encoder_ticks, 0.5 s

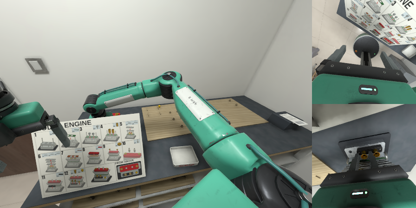R joints 101 14 -109 82 91 -76 -88, 677 -34 83, 19 -9 -98, 43 90 0, 29. L joints 117 39 -83 120 -59 100 -95, 411 124 317, 0 0 -100, 0 -100 0, 110. Torso joints 545. Base. Head -32 33. Camera 131 -46 556, 71 -45 -55, -53 -85 0
3202,2210,803,2977,3082,1188,1050,29,3381,2487,1106,3411,1373,3180,969,110,545,0,0,2048,1683,2424

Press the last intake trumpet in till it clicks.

3212,2211,816,2963,3093,1172,1031,29,3381,2487,1106,3411,1373,3180,969,110,545,0,0,2048,1683,2424
